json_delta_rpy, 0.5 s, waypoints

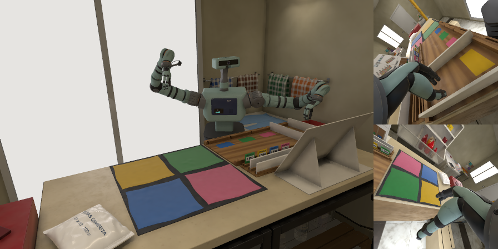R 441 -331 348, 0 0 -100, 100 0 0, 81, tips 13 -10 103, 18 89 104, 3 90 105. L 292 531 100, 0 -1 -100, -68 73 -1, 24, tips 13 -21 105, 18 -57 105, 3 -57 106. Base. Camera 1919 14 589, -94 -15 -31, -15 99 -5

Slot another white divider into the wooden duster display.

{"right": {"position": {"x": 0.4, "y": 0.0, "z": -0.1}}, "left": {"position": {"x": 116.9, "y": 7.3, "z": 10.5}, "rotation": {"roll": 0.7, "pitch": -0.1, "yaw": 34.4}, "thumb": {"thumb_x": 0.0, "thumb_y": -0.1, "thumb_z": 0.0}, "index": {"index_x": 0.0, "index_y": -0.1, "index_z": 0.0}, "middle": {"middle_x": 0.0, "middle_y": -0.1, "middle_z": 0.0}}, "base": {"forward": 0.1, "left": -0.1, "turn_left": 0.0}}
